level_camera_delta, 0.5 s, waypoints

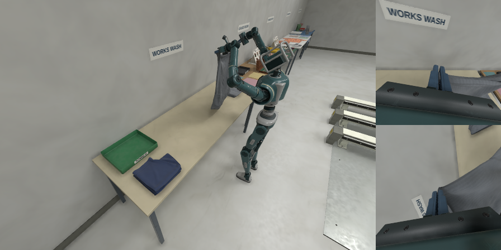R 495 368 1808, -62 60 51, 47 80 -37, 2. L 248 367 1497, -56 40 72, 79 0 62, 4. Base. Camera 1110, -1 62 78, 100 2 0

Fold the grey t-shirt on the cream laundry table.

R500491500502500502499 L499491501502500502502 B500500500
